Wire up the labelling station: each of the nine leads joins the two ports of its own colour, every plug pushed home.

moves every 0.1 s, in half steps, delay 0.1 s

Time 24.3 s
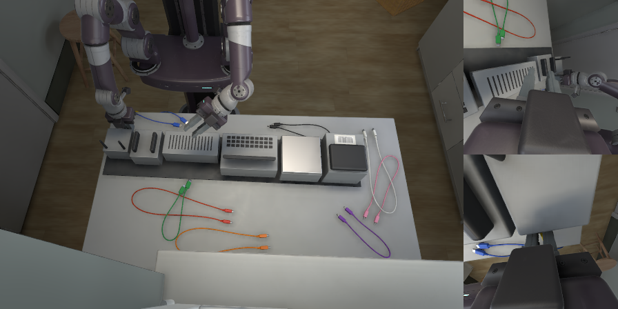C567 R398779396500600502400500505013e405663431 L465735368425559470434434535025e506659440

hold
hold
hold
L490510504506500490487
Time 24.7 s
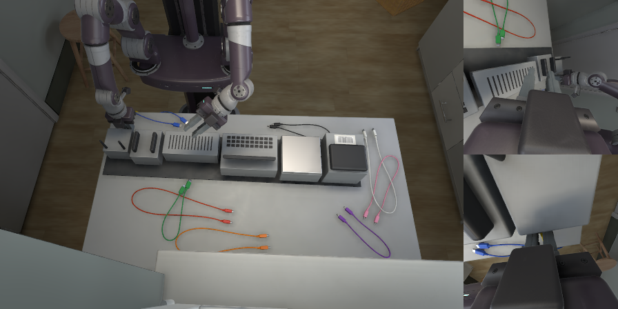C567 R398779396500600502400500505013e405663431 L465735368425559470434434535025e506659440

L481520513511498479500
L475526517515494471500
L473526519516494467500
L471528521516494467500
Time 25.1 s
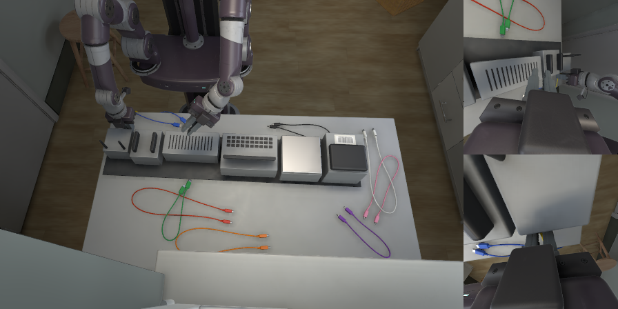C567 R398779396500600502400500505013e405663431 L460740371437573474423443529012e504658442

L471528521516492467500
L473528521516492467500
L473526519514492467500
L473526519514492467500
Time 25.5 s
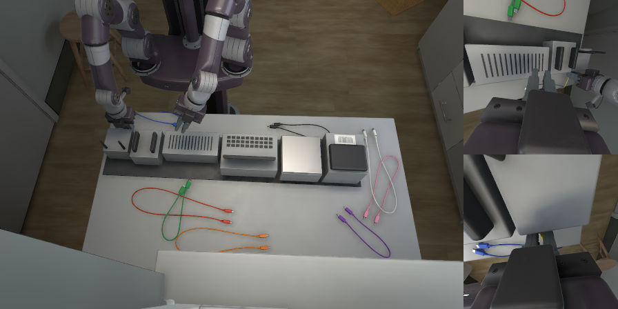C567 R398779396500600502400500505013e405663431 L453746377461590481408464518012e498656441

L473526521514492465500
L475526521514490465500
L477526517512490467500
L477532513511492469500
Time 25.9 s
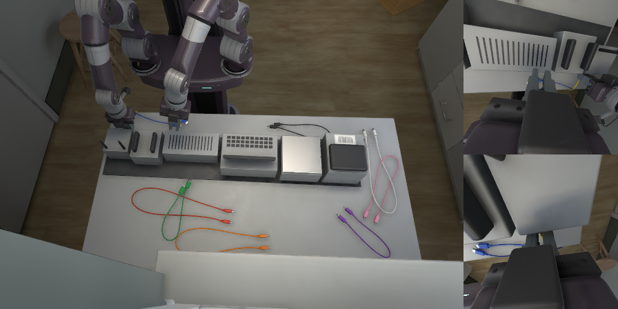C567 R398779396500600502400500505013e405663431 L447752382486598488401487509012e490658436

L476538507509492474500
L482550491505494484500
L487560479
L495552476
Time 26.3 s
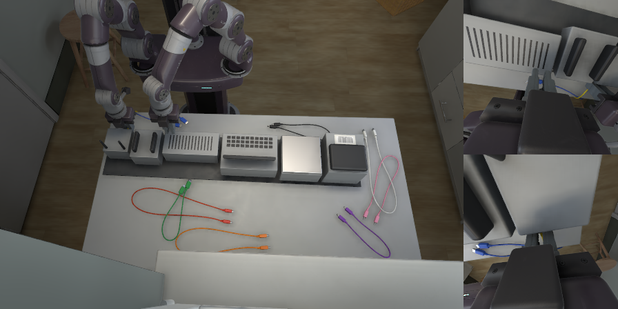C567 R398779396500600502400500505013e405663431 L442762381500600491400501505012e480664428

L501538484
L502530494
L502528500
L502534504
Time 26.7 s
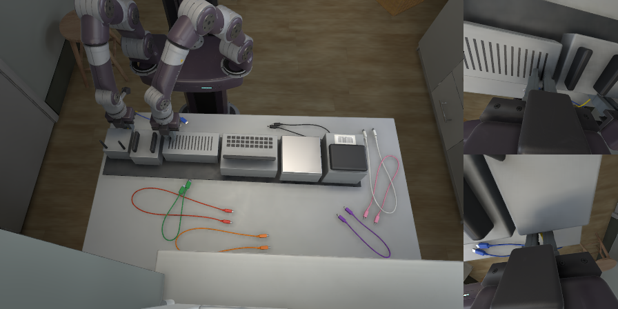C567 R398779396500600502400500505013e405663431 L442767379499600491400500505013e478667425

L502544508
L502546508
hold
hold
R499498484
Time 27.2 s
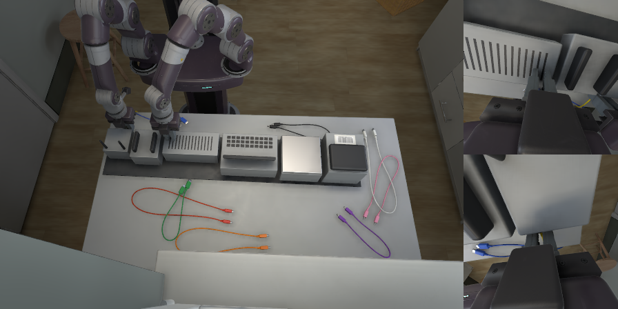C567 R398779396500600501400500506013e405663430 L442767379499599490400500505013e478667425

R499498482
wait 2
R500498490
R500498498
R500498500
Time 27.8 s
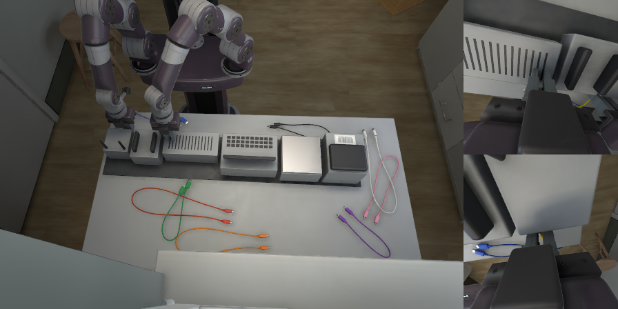C567 R398779396500600500400500505013e405663431 L442767379500599490400500505013e478667426

R500498500500500500513 L502544508
L502530506
L502514506
R500498500 L500496506
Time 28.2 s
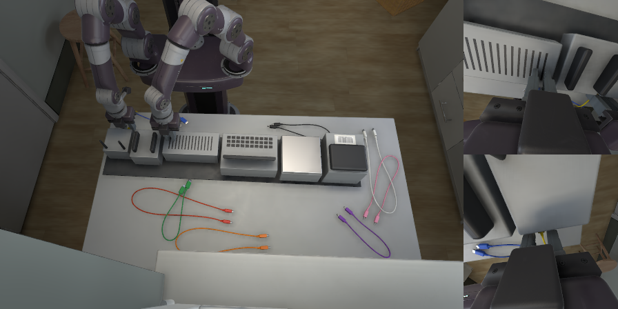C567 R398779396500600500400500506026e405662432 L442767379500600491400500505013e478667426

L500478510
L501466530
L505468554
L507472568
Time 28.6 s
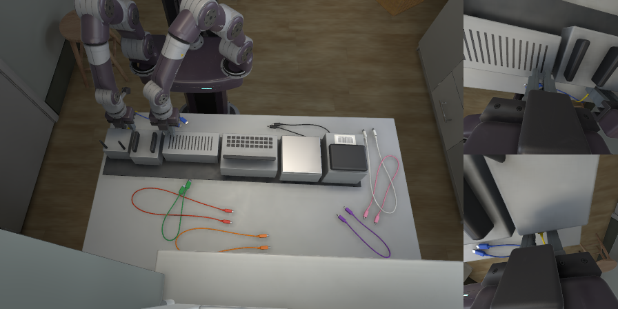C567 R398779396500600500400500506026e405662432 L442762385499600491400500505012e481663431

L507474568
L505480556
L504486538
L503494520
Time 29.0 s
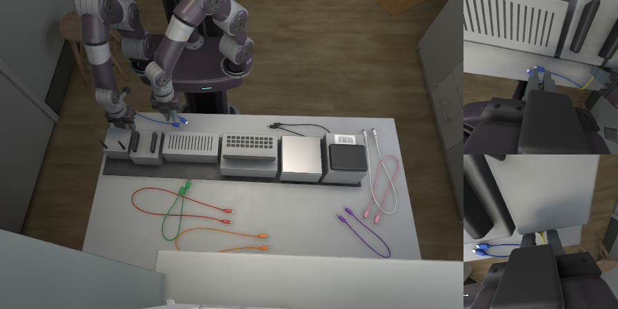C567 R398779396500600500400500506026e405662432 L443758396499600491400500505012e485659440

L502498508
hold
hold
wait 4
L502498504
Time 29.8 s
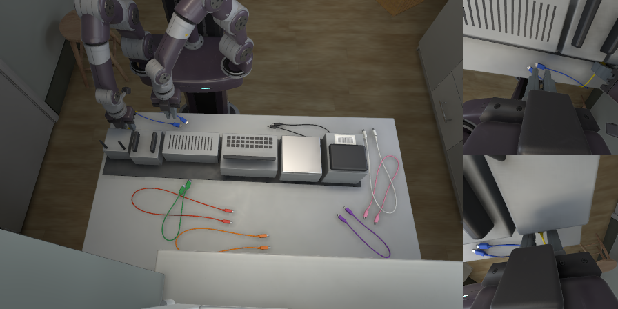C567 R398779396500600500400500505026e405662432 L443758397499600491400500505012e485659440

hold
L502500502
hold
R502492502 L502502504502494500518
R502476506 L504506510502480502500
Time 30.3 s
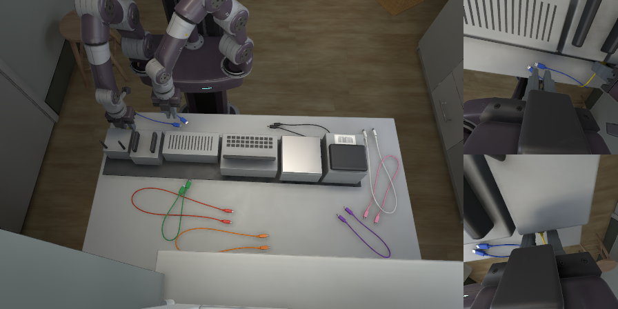C567 R398779396500600500400500506026e405662432 L443758398499600491400500505015e485659440

R503460512498500500504 L507508516502470502500
R503448520 L507510520504464502500
R504444532 L505510520504462502500
R502448540 L507510518502462502500
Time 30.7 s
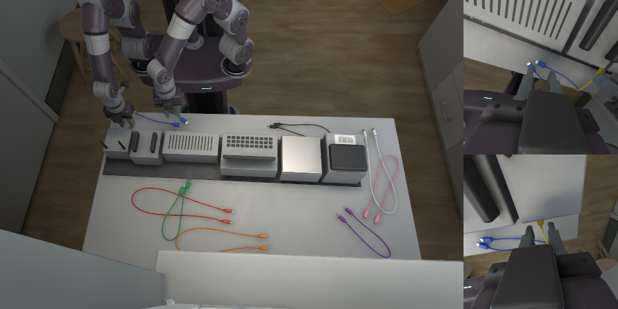C567 R398770399500600499400500505030e407657444 L444760401500600494402499482030e485659440

R504458542 L507510518502462502500
R504472534 L507512518504462502500
R503484522 L507512518504462502500
L507512518504462502500
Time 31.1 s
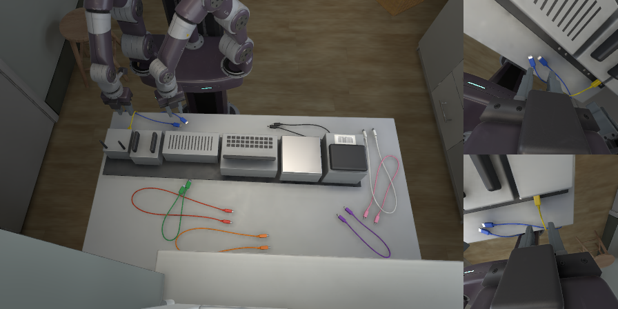C567 R398762407500600499400500505030e409655455 L446762404500600496411498454030e485659441

L507512518504462502500
L507512518504462502500
L507510518504466500500
L505508516502470500500
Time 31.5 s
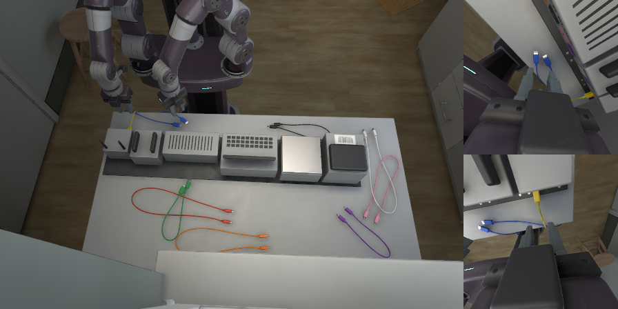C567 R398762407500600500400500506030e409655455 L447765408500600499427499431030e485659441

L502506510502478500500
L502502506
L502500502500498500500
hold
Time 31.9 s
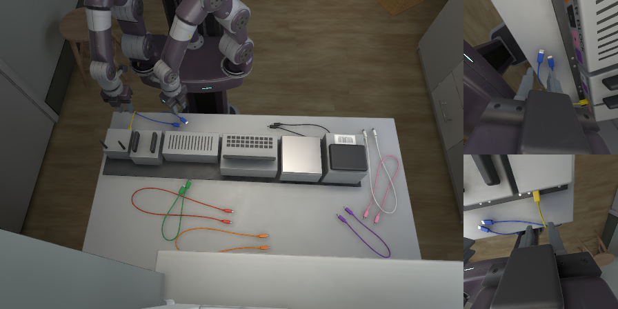C567 R398762407500600500400500506030e409655455 L447766410500600500437500422030e485659441

hold
L502518502500500500494
L504538502
L506556502500502500500
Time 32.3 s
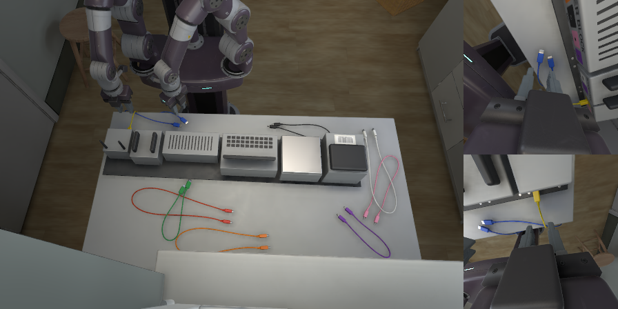C567 R398762407500600500400500506030e409655455 L448769410500600500437500422024e483661439

L506562500500504500500
L506558502
L502546502
L502536502
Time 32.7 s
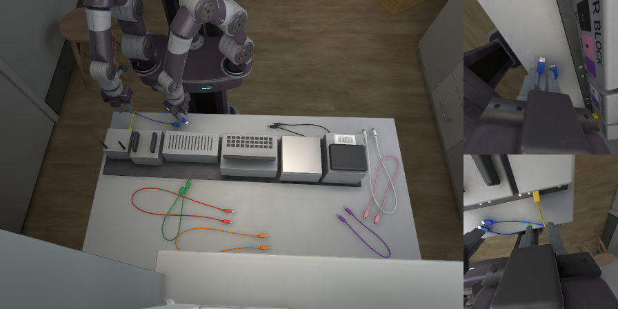C567 R398762407500600500400500506030e409655455 L448782410501600501436501423024e476666434

L502530502
L500516500
L502512500500500500492
L500518500e487508489
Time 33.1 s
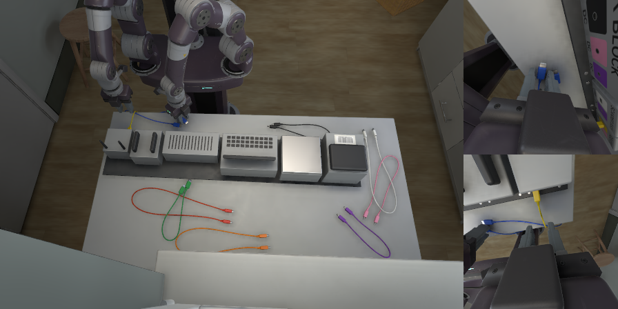C567 R399762407500600499400500506030e409655455 L448786410500600500436500423024e475667432

Re500500498 L502522500e481510483
L502528500
L502532500
L502534500
